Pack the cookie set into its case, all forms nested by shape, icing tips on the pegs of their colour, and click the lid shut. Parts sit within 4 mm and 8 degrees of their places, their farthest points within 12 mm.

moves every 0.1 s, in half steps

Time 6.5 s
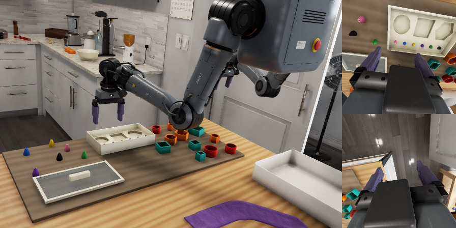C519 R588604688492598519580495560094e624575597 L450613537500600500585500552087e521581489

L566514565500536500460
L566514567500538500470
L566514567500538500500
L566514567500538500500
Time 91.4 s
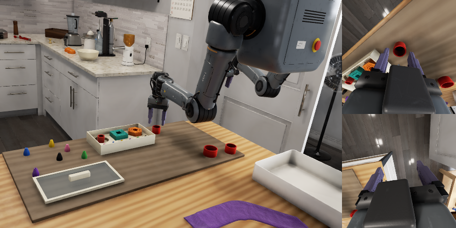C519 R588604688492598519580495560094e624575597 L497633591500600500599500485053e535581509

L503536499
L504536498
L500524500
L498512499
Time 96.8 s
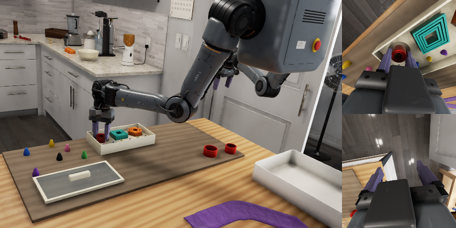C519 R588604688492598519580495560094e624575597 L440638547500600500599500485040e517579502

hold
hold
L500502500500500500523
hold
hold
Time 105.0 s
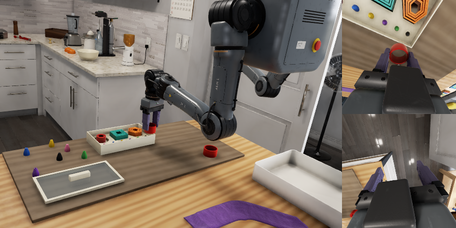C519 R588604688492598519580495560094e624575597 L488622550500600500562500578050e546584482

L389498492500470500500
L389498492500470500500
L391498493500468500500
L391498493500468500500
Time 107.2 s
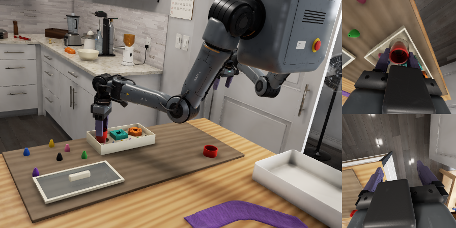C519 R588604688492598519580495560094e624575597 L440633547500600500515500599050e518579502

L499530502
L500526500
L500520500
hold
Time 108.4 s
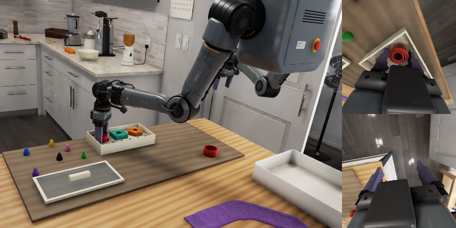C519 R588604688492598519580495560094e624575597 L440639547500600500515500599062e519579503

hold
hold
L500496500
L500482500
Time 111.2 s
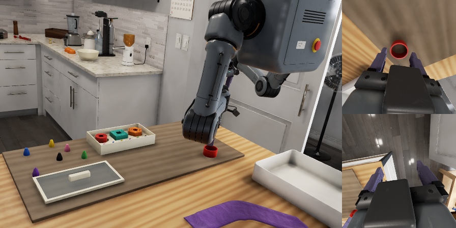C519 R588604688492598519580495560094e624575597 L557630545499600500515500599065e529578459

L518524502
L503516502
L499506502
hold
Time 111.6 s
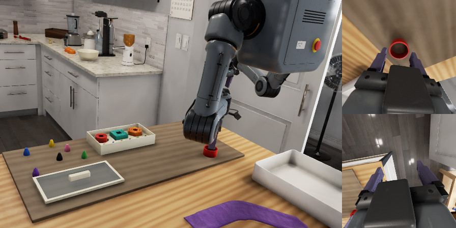C519 R588604688492598519580495560094e624575597 L558633545500600500515500599065e530578459

hold
hold
L499520502498500499508
L499538502
L500536500
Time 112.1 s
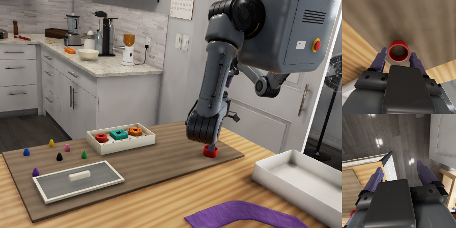C519 R588604688492598519580495560094e624575597 L558637545500600499515501599070e533579459

L500524500500502500500
hold
hold
L500500500
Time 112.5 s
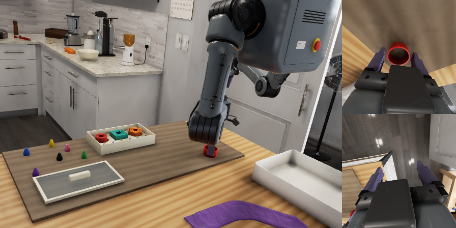C519 R588604688492598519580495560094e624575597 L558640545500600499516501599073e534579459

hold
hold
hold
L500500500500500500482
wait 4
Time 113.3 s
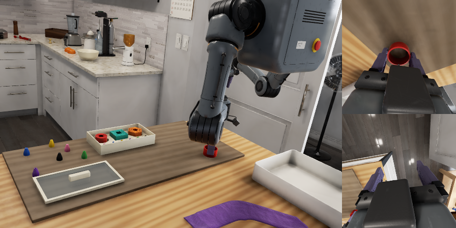C519 R588604688492598519580495560094e624575597 L558640545500600499516501599060e534579459

hold
L500498500
L500492500500500500494
L497476501
L493452500
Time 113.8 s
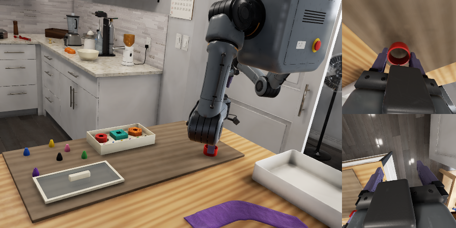C519 R588604688492598519580495560094e624575597 L558637545500600500516500599060e533579459

L478436501
L454428502
L429440500
L410468500
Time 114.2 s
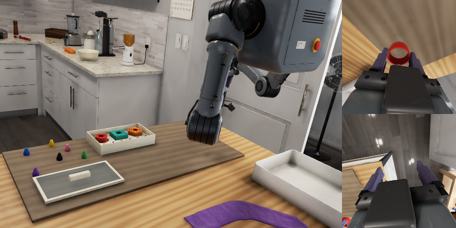C519 R588604688492598519580495560094e624575597 L548623546501600500516500599060e533578458

L398488500
L396498501
L395500502
L395502502
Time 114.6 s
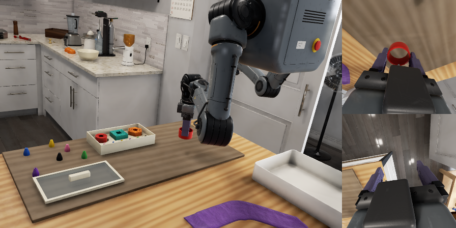C519 R588604688492598519580495560094e624575597 L526622546501600500516500599060e541579459

L393502501
L393502501
L393500501
L395500502
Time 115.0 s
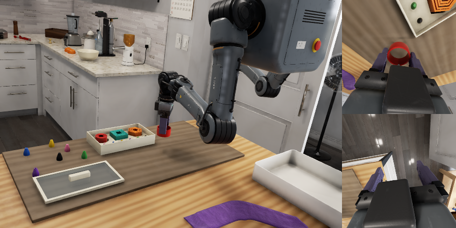C519 R588604688492598519580495560094e624575597 L503622546501600500516500599060e544582468

L395500502
L395500502501498503500
L395500502
L395500502
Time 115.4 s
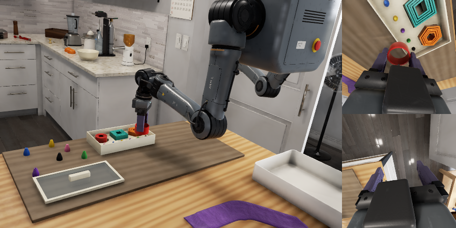C519 R588604688492598519580495560094e624575597 L479622546500600500515500599060e538584481

L395500502
L396500501
L396500501
L396502501
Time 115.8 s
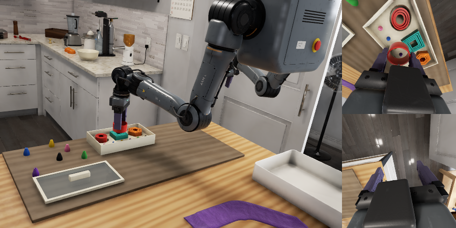C519 R588604688492598519580495560094e624575597 L456622547500600500515500599060e526582493

L407508501
L429518500
L456524498
L483522501
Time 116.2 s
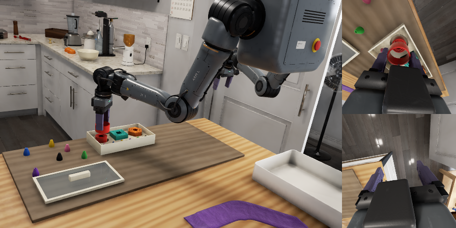C519 R588604688492598519580495560094e624575597 L440625547500600500515500599060e517579501

L497516501
L502512501
L501508498
hold
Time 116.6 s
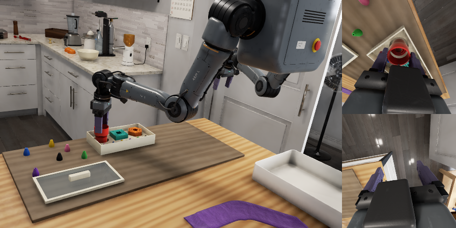C519 R588604688492598519580495560094e624575597 L440628547500600500515500599060e517579501

hold
hold
L500508500
L500516500
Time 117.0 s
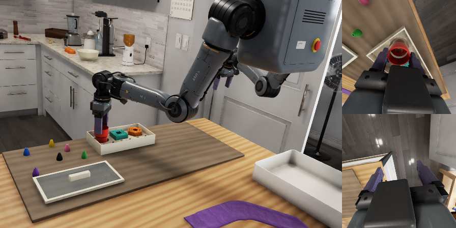C519 R588604688492598519580495560094e624575597 L440629547500600500515500599060e517579501

L502522501
L502526501
L500530500
L498530499
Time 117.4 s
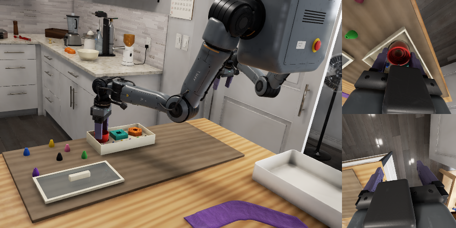C519 R588604688492598519580495560094e624575597 L440635547500600500515500599060e518579502

L498526499
L500518500
L500510500
hold
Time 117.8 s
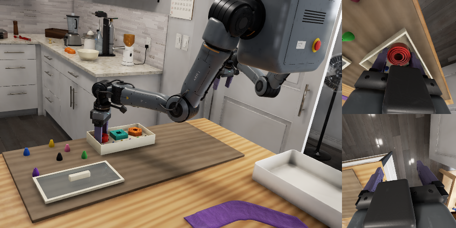C519 R588604688492598519580495560094e624575597 L440639547500600500515500599060e518579503

L500502500
hold
L502502501500500500510
L502502501500500500506
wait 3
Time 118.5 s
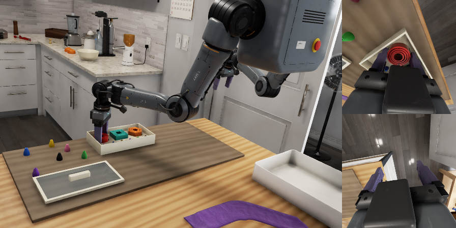C519 R588604688492598519580495560094e624575597 L440639547500600499515501599067e518579503

hold
hold
L498496499
L498490499
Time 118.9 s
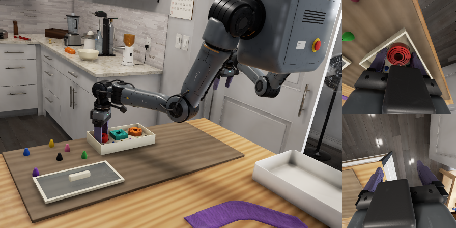C519 R588604688492598519580495560094e624575597 L440638547500600500515500599066e518579503

L500470500
L499452494500502500500
L491454466500510500500
L482468434500518500500
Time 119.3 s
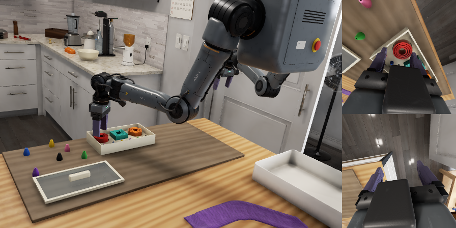C519 R588604688492598519580495560094e624575597 L438629542499600500520500598066e518579500

L478482415501518498500
L475494411501516498500
L474504410500514500500
L475508411499514502500
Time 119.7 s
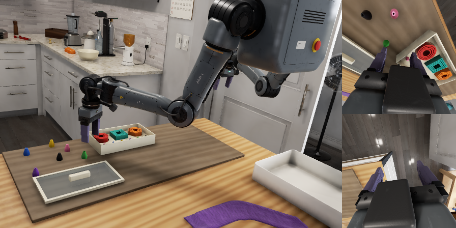C519 R588604688492598519580495560094e624575597 L433629522500600501532500595066e519580495

L480516431499516502500
L488526455498516499500
L495526478
L497520493
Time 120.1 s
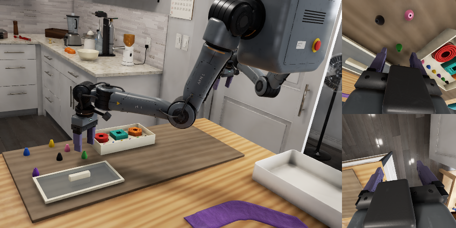C519 R588604688492598519580495560094e624575597 L430633514500600500540500592066e518580493

L500512500
hold
hold
hold
L499528502502502501476
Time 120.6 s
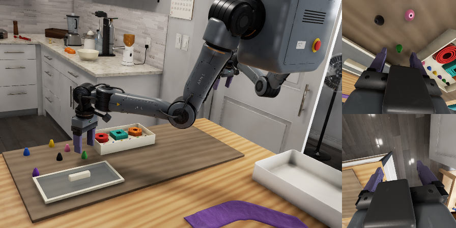C519 R588604688492598519580495560094e624575597 L430634514500600500540500592066e518580493

L499552502
L502546501
L500526500
L499512502
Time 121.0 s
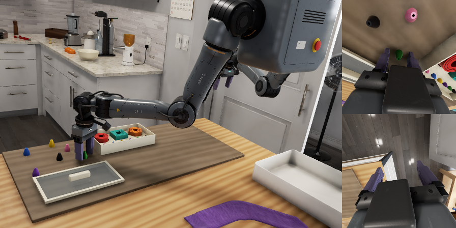C519 R588604688492598519580495560094e624575597 L430643514500600500541500591043e518580494

hold
L500500500
hold
hold
hold
L500500500500500500475
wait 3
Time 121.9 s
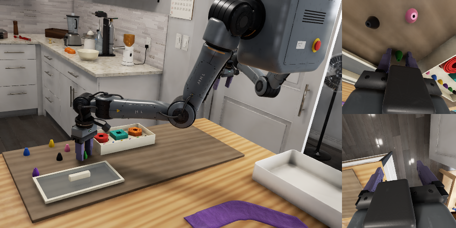C519 R588604688492598519580495560094e624575597 L430644514500600500541500591042e518580494

hold
hold
hold
hold
L500498500500500500494
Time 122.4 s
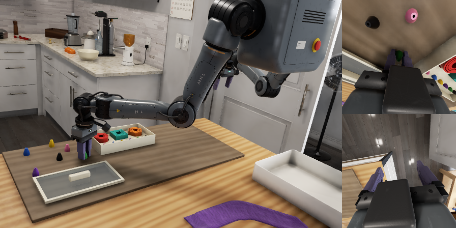C519 R588604688492598519580495560094e624575597 L430644514500600500541500591022e518580494

L500496500
L500486500
L500472500
L500456500
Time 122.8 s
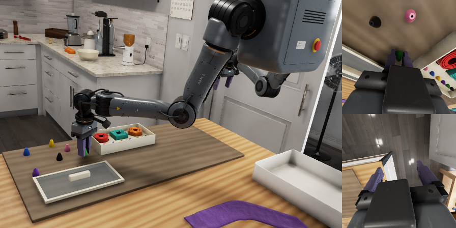C519 R588604688492598519580495560094e624575597 L430639514500600501541500591022e519580494

L500442500
L516442512498506499500
L542452535498518499500
L567470556500526500500
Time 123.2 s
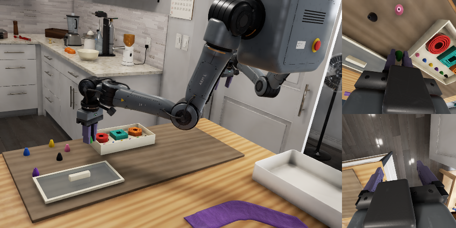C519 R588604687492598519580495560094e624575597 L436627519499600500549500587022e522581493

L578486568500524500500
L581496570501522498500
L581500570501522498500
L583502571500522500500
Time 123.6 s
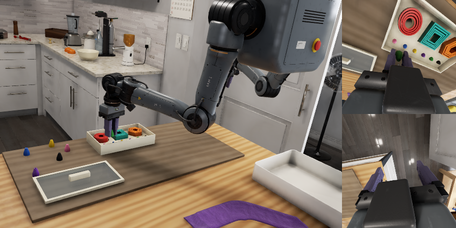C519 R588604688492598519580495560094e624575597 L454626535499600500563501577022e533583492

L583502571500522500500
L581502570501522498500
L581504570501520498500
L572510562501518498500
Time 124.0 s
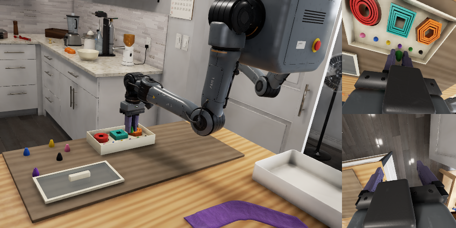C519 R588604688492598519580495560094e624575597 L473627550500600500575500566022e540584490

L552518545500520500500
L530522528500516500500
L511522512
L503518502501502498500
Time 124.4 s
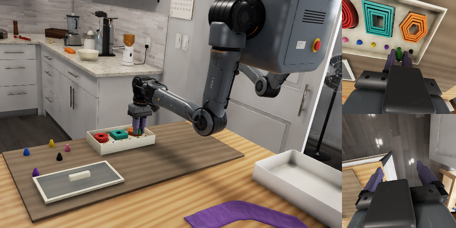C519 R588604688492598519580495560094e624575597 L478632555500600500580500559022e541584490

L501512498
L498508499
hold
hold
hold
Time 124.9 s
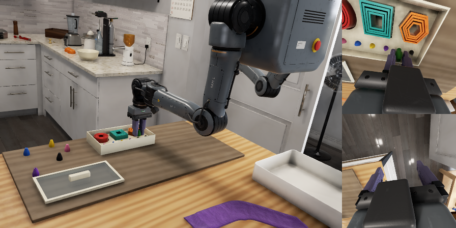C519 R588604688492598519580495560094e624575597 L478633555500600500581500559022e542584490

L500504500
L499510502
L500518500
L498520499
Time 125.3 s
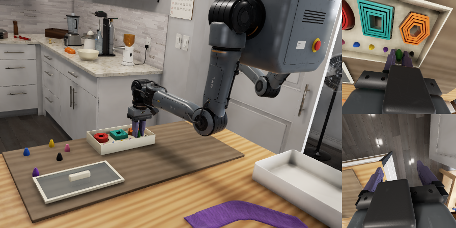C519 R588604688492598519580495560094e624575597 L478635555500600500581500559022e541584490

L498520499
L500516500
hold
hold
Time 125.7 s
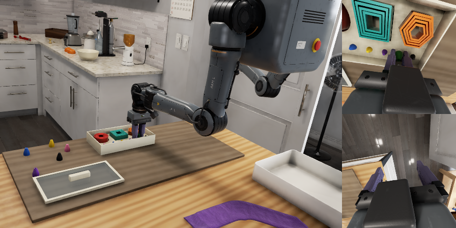C519 R588604688492598519580495560094e624575597 L478639555500600500581500559021e542584490

L500500500
hold
L500500500500500500510
hold
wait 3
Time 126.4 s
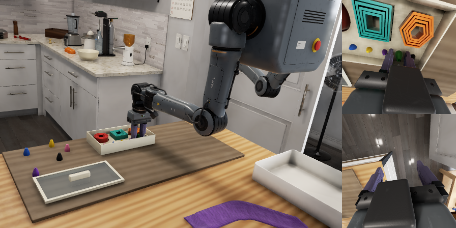C519 R588604688492598519580495560094e624575597 L478639555500600500581500559031e542584490

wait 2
L500498500
L500492500
L500470500
L495452497
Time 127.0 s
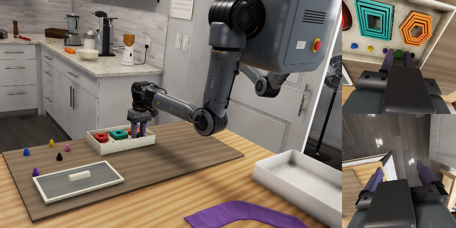C519 R588604688492598519580495560094e624575597 L478636555500600500581500559031e542584490

L470452472500496500500
L443466443500492500500
L430482428500492500500
L426494426500494500500
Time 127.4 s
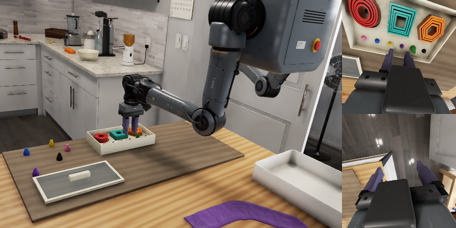C519 R588604687492598519580495560094e624575597 L468628544500600500578500563031e540584491

L425498424500494500500
L423500423497494501500
L423500423497494501500
L423500423499492502500
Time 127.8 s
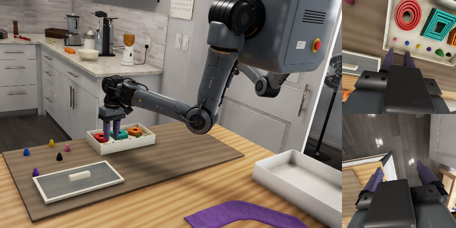C519 R588604688491598519580495560094e624575597 L451628528500600500575500566031e534583493

L425500424499492502500
L425498424500494500500
L425498424500494500500
L425500424499492502500
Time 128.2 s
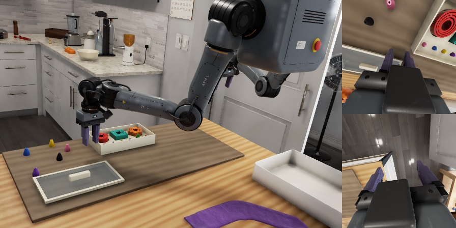C519 R588604688491598519580495560094e624575597 L434628511501600500571499570031e522581493

L425500424499492502500
L425498424500494500500
L425498424499494502500
L424500422499494502500
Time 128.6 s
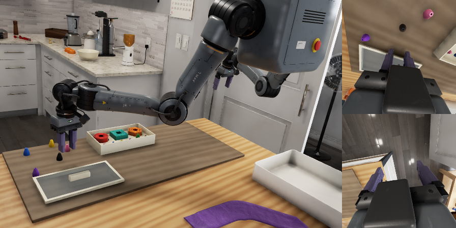C519 R588604688491598519580495560094e624575597 L417628494500600500567500574031e507576490

L426502423500494500500
L427504428500494500500
L440514441499494502500
L460524458499494502500
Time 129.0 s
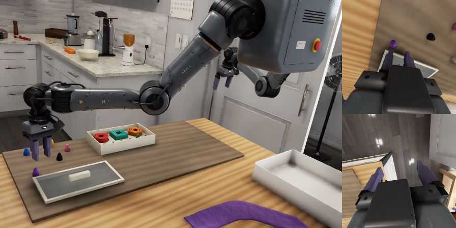C519 R588604687491598519580495560094e624575597 L401629479500600500564500577031e491566484

L482528479499496502500
L494522494
L500512500
hold
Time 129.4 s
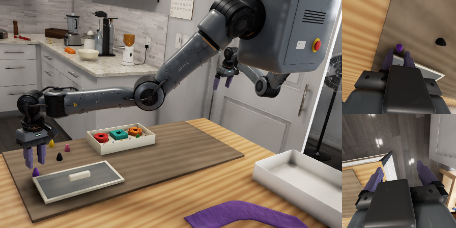C519 R588604688492598519580495560094e624575597 L399634476500600500563500578031e488563482

hold
L499510502500500500503
L498522503
L496534502
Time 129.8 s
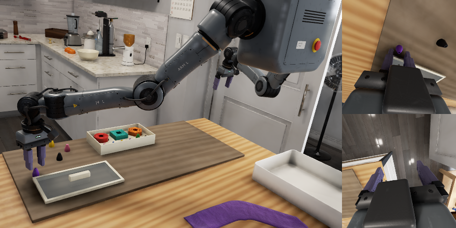C519 R588604688492598519580495560094e624575597 L399636476500600500563500578031e487563482

L496542502
L499536502
L500520500
L500508500
